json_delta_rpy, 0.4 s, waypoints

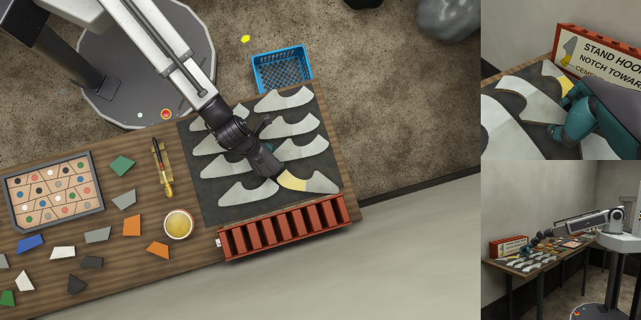R 685 -196 819, 23 32 -92, 82 -58 0, 17, tips 15 18 122, 15 66 123, 7 33 70, -8 28 64, -17 31 56. Base. Camera 644 -355 2144, -4 8 -100, 90 44 0

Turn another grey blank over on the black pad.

{"arm": {"position": {"x": -1.9, "y": -1.0, "z": 0.4}, "rotation": {"roll": 0.0, "pitch": 0.1, "yaw": 0.0}, "grip": 0.19, "thumb": {"thumb_x": 0.1, "thumb_y": -1.4, "thumb_z": 0.1}, "index": {"index_x": -0.6, "index_y": 0.9, "index_z": 0.0}, "middle": {"middle_x": 0.0, "middle_y": -0.1, "middle_z": 0.6}, "ring": {"ring_x": 0.0, "ring_y": 0.6, "ring_z": -0.2}, "little": {"little_x": 0.3, "little_y": 0.0, "little_z": 0.3}}, "base": {"forward": -0.1, "left": 0.0, "turn_left": 0.0}}
